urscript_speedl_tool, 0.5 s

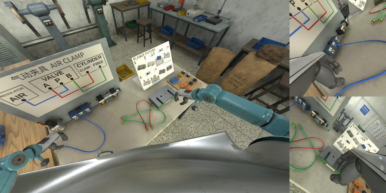R 231 553 336, 0 100 0, -58 0 81, 20, tips 15 29 124, 24 64 126, 6 64 125. L -487 632 96, 0 100 -3, 6 -3 -100, 20, tips 15 -29 124, 23 -64 126, 6 -65 126. Base. Camera 716, 0 83 56, 100 0 0

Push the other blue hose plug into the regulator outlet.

speedl(in_tool([0.000, 0.000, 0.000, 0.00, 0.00, 0.00]), a=5) # right
rq_move(201) # right
set_thumb([0.000, 0.000, 0.000]) # right
set_index([0.000, 0.000, 0.000]) # right
set_middle([0.000, 0.000, 0.000]) # right
speedl(in_tool([-0.099, 0.017, 0.052, 0.00, 0.00, 0.10]), a=5) # left
rq_move(201) # left
set_thumb([0.000, 0.000, 0.000]) # left
set_index([0.000, 0.000, 0.000]) # left
set_middle([0.000, 0.000, 0.000]) # left
set_base([0.000, 0.000, 0.000])
